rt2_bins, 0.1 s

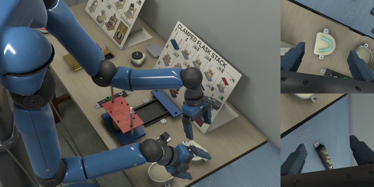R 551 -165 958, 76 8 -64, 62 20 76, 94. L 585 -27 993, 15 -21 -97, -80 -61 1, 94. Base. Camera 254 -969 2174, 9 70 -71, 99 -13 -1

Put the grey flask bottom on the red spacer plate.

0 128 128 128 128 128 128 0 128 128 111 128 128 128 1 128 128 128
